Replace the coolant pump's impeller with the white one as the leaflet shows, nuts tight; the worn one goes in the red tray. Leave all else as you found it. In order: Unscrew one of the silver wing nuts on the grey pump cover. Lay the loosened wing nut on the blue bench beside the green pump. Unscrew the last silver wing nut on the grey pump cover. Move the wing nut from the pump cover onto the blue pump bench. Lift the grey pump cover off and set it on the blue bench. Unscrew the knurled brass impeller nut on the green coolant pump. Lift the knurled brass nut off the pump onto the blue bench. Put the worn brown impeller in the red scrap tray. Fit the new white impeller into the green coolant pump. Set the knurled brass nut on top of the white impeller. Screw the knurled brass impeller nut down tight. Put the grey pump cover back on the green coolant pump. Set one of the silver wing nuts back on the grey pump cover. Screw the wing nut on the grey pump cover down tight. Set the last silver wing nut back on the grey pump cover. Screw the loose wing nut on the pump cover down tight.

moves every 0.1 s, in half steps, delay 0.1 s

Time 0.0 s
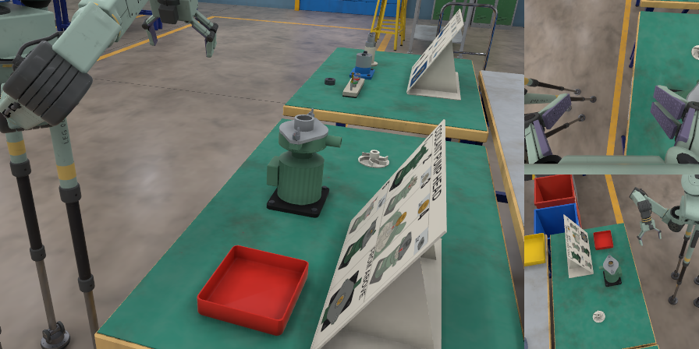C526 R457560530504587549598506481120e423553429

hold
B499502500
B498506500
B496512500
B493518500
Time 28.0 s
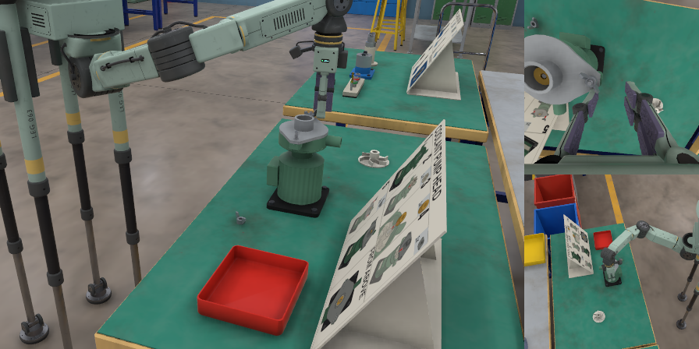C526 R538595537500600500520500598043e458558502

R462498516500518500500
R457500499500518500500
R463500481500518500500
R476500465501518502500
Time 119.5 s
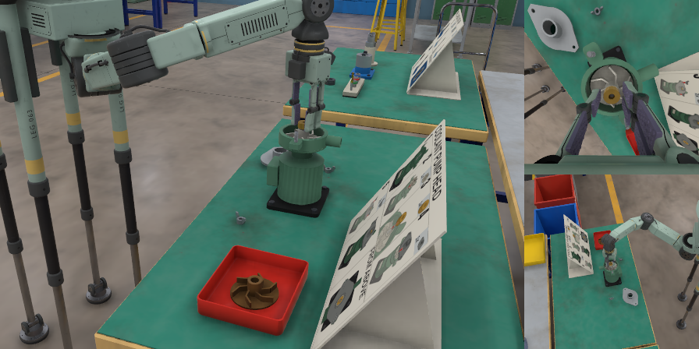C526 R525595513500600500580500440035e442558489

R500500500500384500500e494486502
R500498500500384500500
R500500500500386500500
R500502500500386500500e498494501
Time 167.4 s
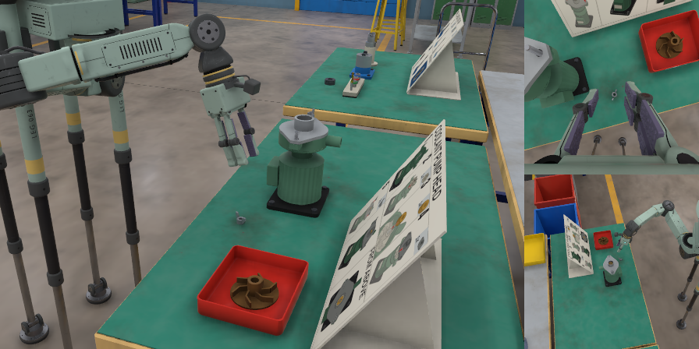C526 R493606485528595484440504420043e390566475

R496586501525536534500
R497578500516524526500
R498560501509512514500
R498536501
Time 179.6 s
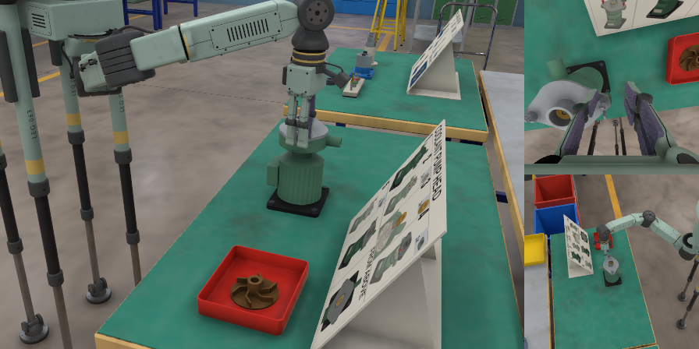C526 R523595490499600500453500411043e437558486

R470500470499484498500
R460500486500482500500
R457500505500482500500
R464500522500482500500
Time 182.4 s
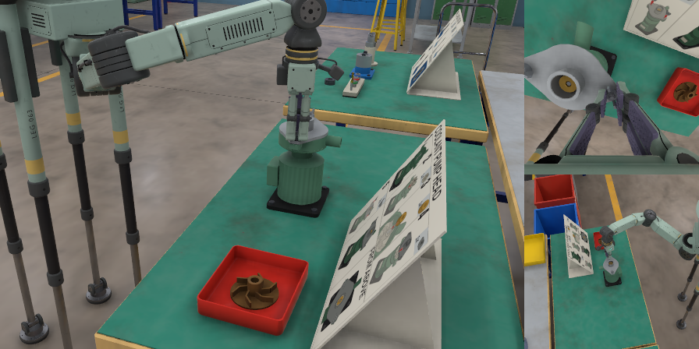C526 R520595497500600500491500400014e434558485

R500500500500604500500
R500500500500604500500
R500500500500606500500
R500500500500604500500
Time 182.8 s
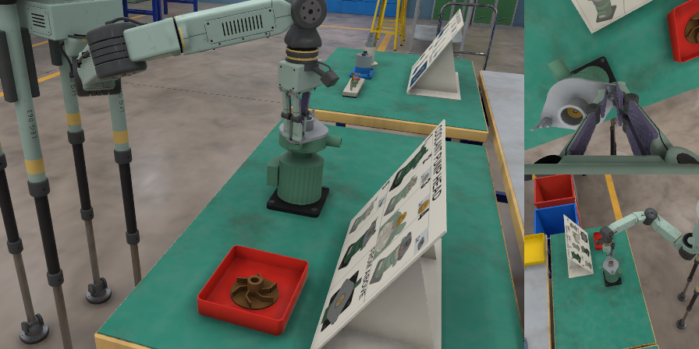C526 R520595497500600500425500434014e433554486

R500500500500604500500
R500500500500604500500
R500500500500598500500
R498500501500566500500
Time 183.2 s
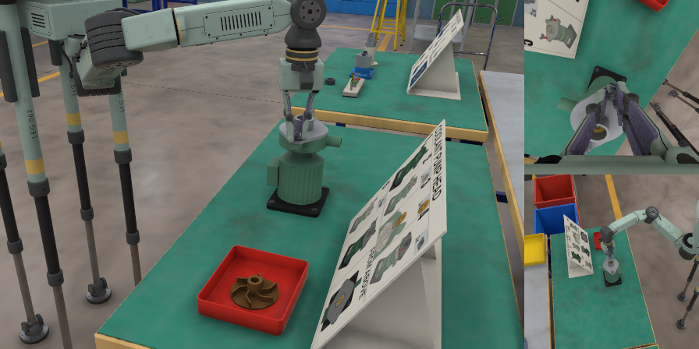C526 R520595497500600500400500502014e432549487

hold
hold
hold
R501500502500504503528
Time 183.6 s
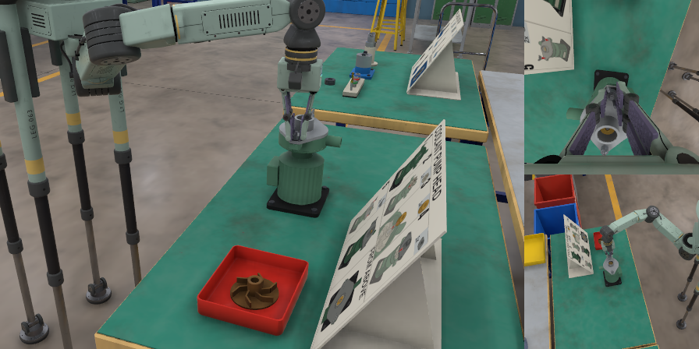C526 R520595497501600500402501520015e431548488

hold
R500500500
hold
hold
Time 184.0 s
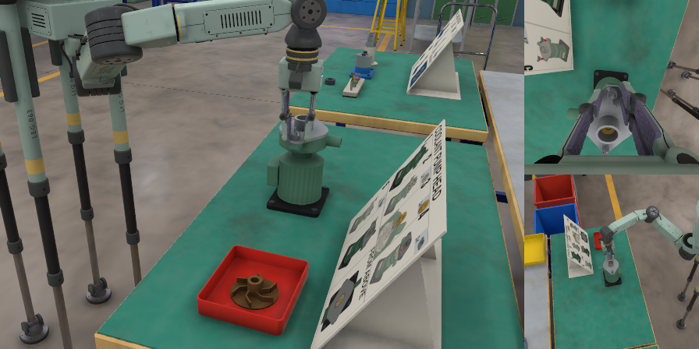C526 R521595497500600500402500521034e432548488

hold
hold
hold
R500478500
R498458501497498497540e498490504
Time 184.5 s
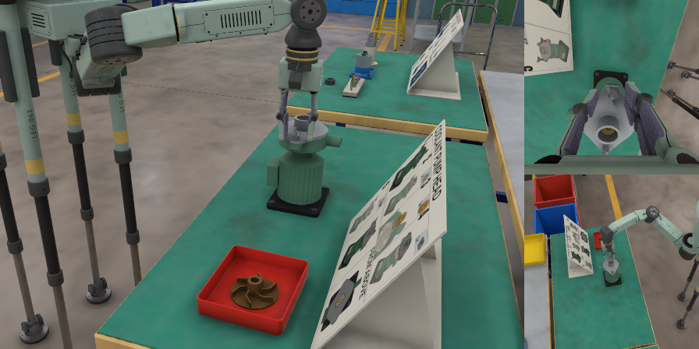C526 R520595497499600500402499522043e432548488

R493444511493488485540e477498491
R487446516485478473540e450504477
R484454518476468462540e435518466
R484466518471464459540e427522465
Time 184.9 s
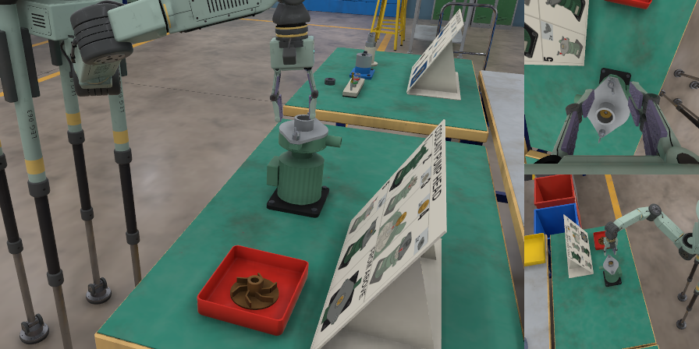C526 R519584499513599493402514510060e427547486

R485474520468462459540e429534465
R484474521464462460540e438540469
R479472525461458465538e438530476
R472468531457452473500e440512487
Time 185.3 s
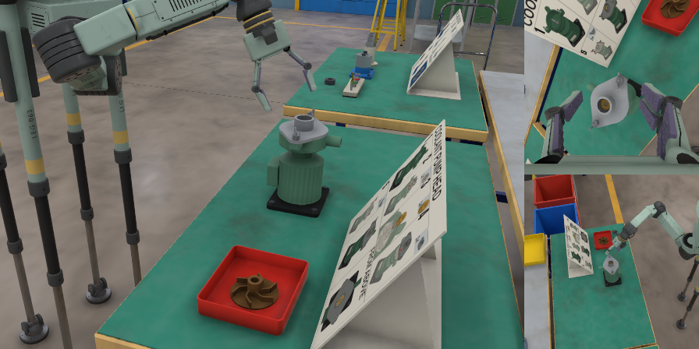C526 R515578504546586477412541476095e412553480

R459464545452440493500e451496497
R449462555451430512500
R446466560453428521500
R446472560455432521500
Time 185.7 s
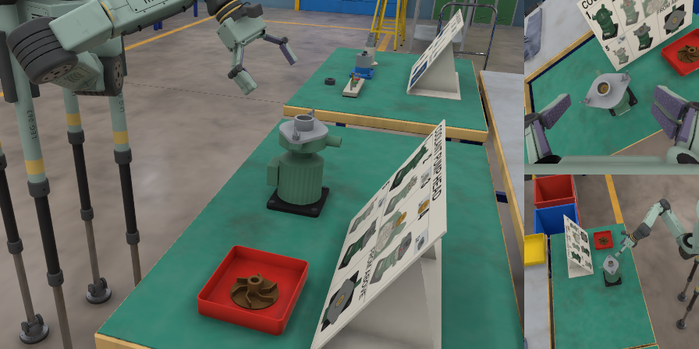C526 R506570514559576474436525428120e402553478

R456488550466450515500
R462500539476466512500
R479508522488482507500
R492510509
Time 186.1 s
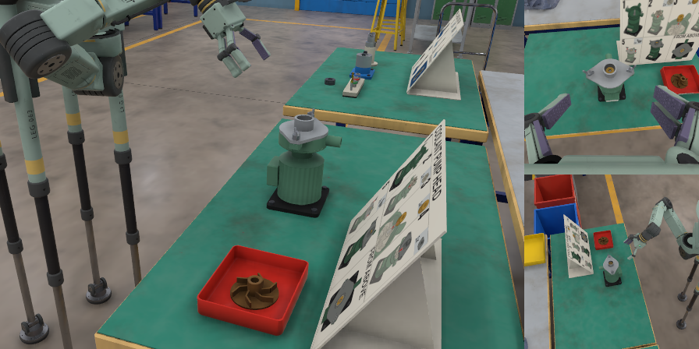C526 R497568524560576476462500407120e399550479

R500508503
hold
hold
R500500500
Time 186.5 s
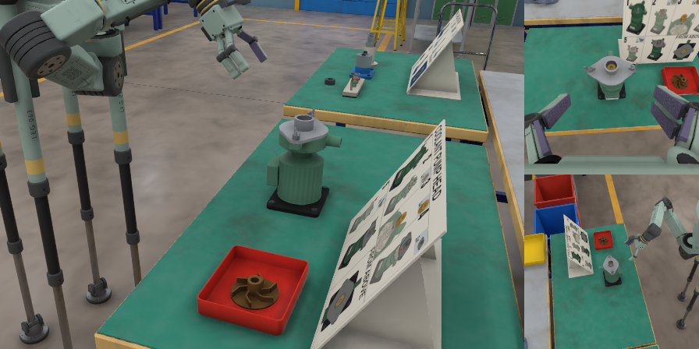C526 R497569524560577476464500407120e398551479

hold
hold
hold
hold
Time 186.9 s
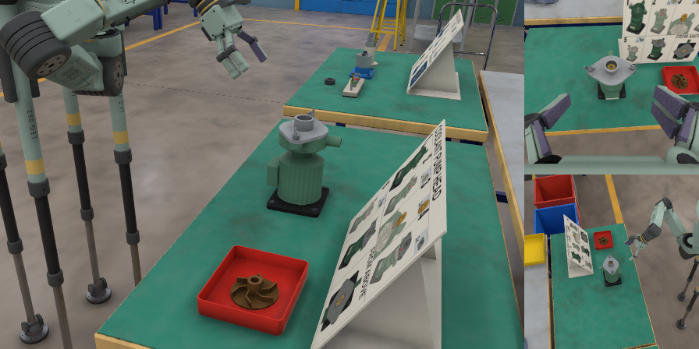C526 R497569524560577476463500407120e399551479

hold
hold
hold
hold
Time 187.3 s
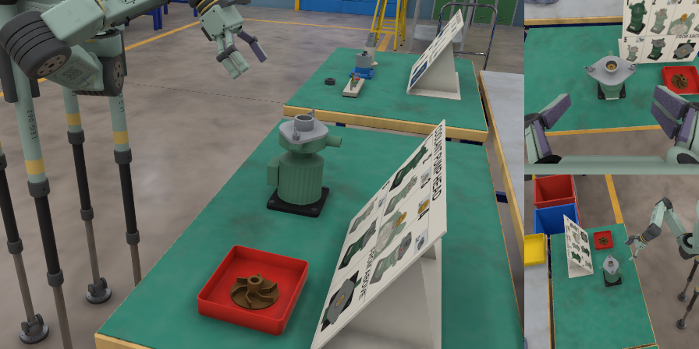C526 R497569524560577476463500407120e399551479

done
